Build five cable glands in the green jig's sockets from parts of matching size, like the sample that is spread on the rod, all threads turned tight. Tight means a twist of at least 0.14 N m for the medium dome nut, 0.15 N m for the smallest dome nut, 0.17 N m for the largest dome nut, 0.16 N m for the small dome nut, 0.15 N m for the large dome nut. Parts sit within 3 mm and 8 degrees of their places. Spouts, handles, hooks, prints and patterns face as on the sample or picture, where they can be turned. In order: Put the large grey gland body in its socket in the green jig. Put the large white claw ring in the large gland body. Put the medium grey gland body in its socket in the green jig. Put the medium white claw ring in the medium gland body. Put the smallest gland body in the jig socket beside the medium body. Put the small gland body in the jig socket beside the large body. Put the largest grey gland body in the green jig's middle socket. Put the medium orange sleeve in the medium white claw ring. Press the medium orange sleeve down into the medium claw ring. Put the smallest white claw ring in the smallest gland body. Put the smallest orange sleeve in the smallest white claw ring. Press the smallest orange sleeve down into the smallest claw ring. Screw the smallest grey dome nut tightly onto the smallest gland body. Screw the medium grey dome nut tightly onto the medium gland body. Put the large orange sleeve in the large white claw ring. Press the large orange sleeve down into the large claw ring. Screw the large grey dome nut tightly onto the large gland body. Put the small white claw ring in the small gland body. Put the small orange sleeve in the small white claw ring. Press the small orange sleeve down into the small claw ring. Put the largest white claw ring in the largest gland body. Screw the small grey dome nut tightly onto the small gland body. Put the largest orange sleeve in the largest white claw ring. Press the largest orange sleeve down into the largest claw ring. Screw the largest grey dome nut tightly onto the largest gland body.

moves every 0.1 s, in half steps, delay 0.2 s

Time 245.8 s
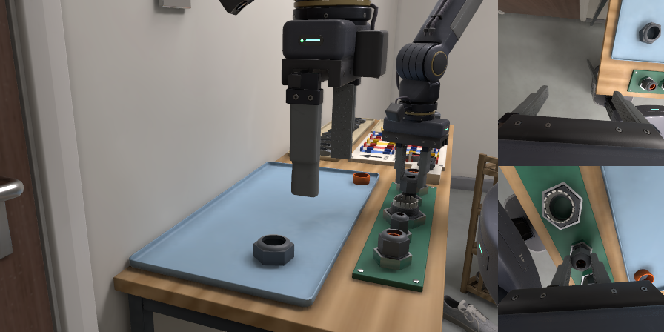C516 R579574466501600501422500563032e621455493 L517531351500600500541500591110e593452343

hold
R502502500500544500500
R502502500500588500500
R502502502500604502500
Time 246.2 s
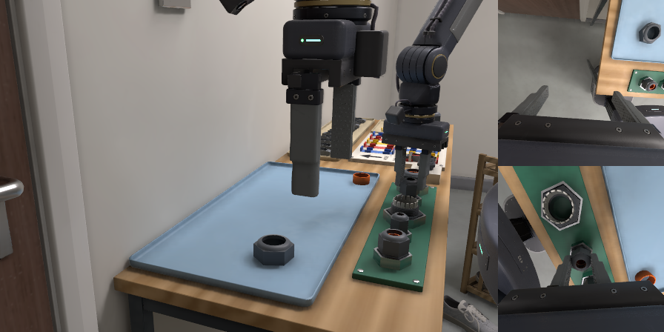C516 R579574466501600500431500573032e620455492 L517531351500600500541500591110e593451343

R502502502500608502500
R502502502500606500500
R502502500500606500500
R502502500502608500500
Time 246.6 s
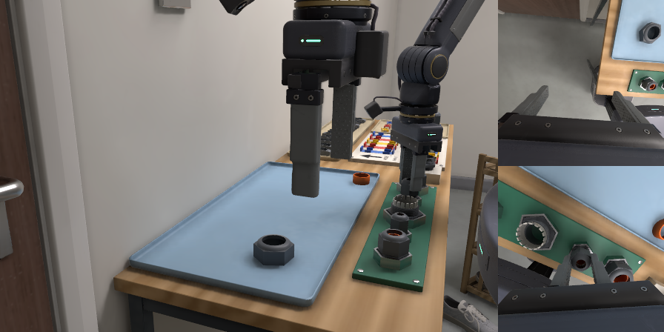C516 R579574466500600500512500599032e621453487 L518531351500600500541500591110e593452343

R502502500500606500500
R502502502500608500500
R502502502500608500500
R502502500500606500500
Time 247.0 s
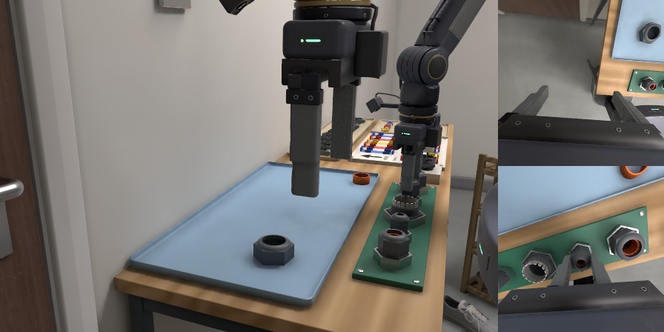C516 R579574466500600501573499568032e621452481 L517531351500600500541500591110e593452343

R502502500500606500500
R502502500500606502500
R502502500500608502500
R502502500500606500500
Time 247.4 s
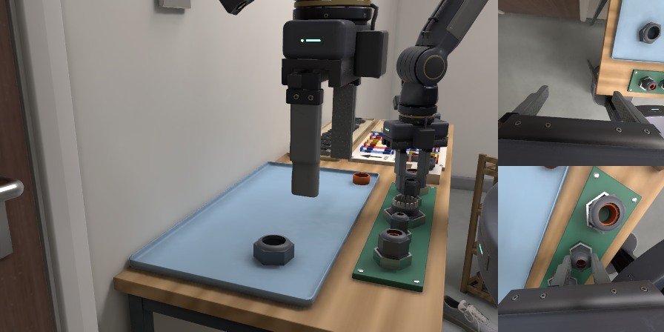C516 R579574466500600501600500495032e621450475 L517531351500600500541500591110e593452343

R502502500500608500500
R502502500500606502500
R502500502500598502512
R502500502500564500500
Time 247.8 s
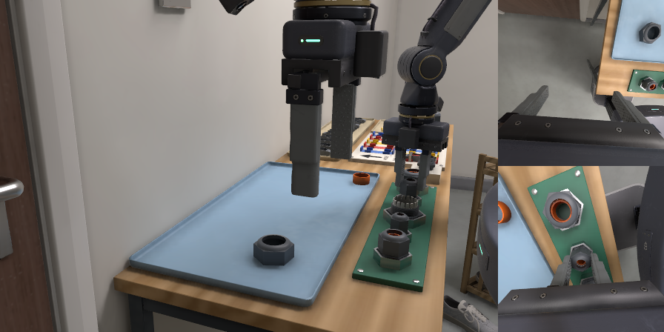C516 R579575466501600501567500426032e621450467 L517531351500600500541500591110e593452343

R500500502500524500500
hold
hold
R504500499
